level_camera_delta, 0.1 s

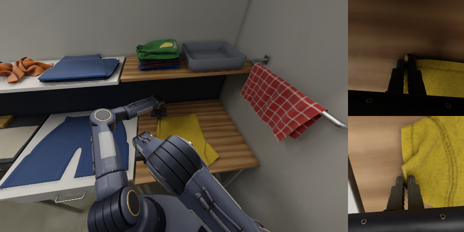R -139 693 314, -1 100 6, 99 0 13, 5. L -108 692 646, -4 96 27, 99 0 12, 6. Base. Head 14 46. Camera 1469, 0 72 70, 100 0 0

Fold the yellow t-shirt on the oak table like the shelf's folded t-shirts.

R503490500499500502502 L501498500499500502501 B500500500 E499500
